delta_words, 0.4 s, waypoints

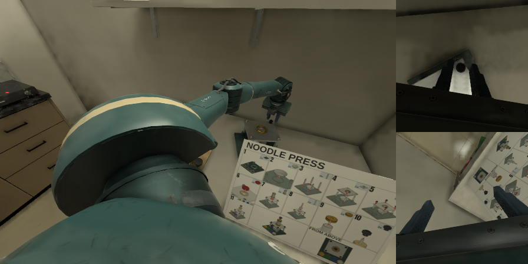R 383 228 -16, 0 100 0, -40 0 92, 110. L 388 445 608, 25 94 24, 72 -1 -69, 30. Base. Head 66 42. Camera 589, 0 66 75, 100 0 0

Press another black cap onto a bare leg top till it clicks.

R down 1 L up 10 B500500500
